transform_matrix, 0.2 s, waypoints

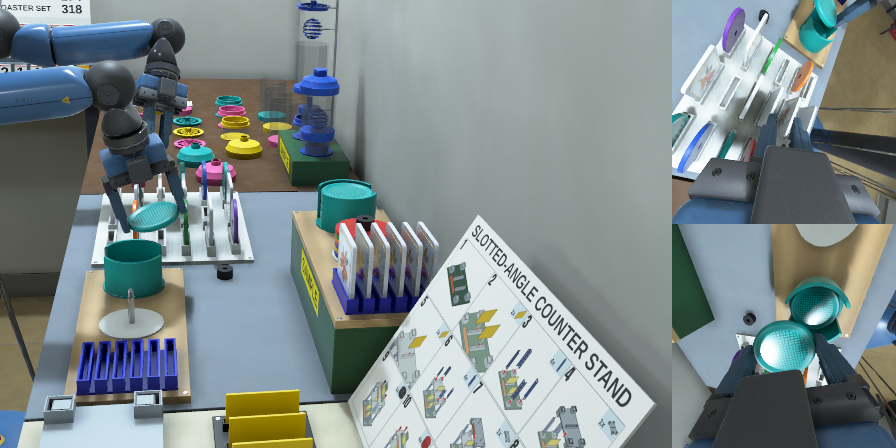R 442 -200 118, 25 12 -96, -95 -17 -27, 84. L 447 90 154, -11 -61 -79, -92 -23 31, 22. Base. Camera 463 -1539 630, 19 91 -37, 98 -19 5
right matrix: 0.197 -0.947 0.254 0.442 -0.978 -0.171 0.121 -0.200 -0.072 -0.272 -0.960 0.118; gripper: 0.084
left matrix: 0.368 -0.923 -0.109 0.447 -0.760 -0.231 -0.608 0.090 0.536 0.306 -0.787 0.154; gripper: 0.022
base: 0.000 0.000 0.000

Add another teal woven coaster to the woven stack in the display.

right matrix: 0.031 -0.996 0.086 0.419 -0.999 -0.027 0.038 -0.216 -0.036 -0.088 -0.996 0.108; gripper: 0.074
left matrix: 0.167 -0.984 -0.053 0.429 -0.832 -0.112 -0.543 0.154 0.529 0.135 -0.838 0.144
base: 0.000 -0.001 0.000
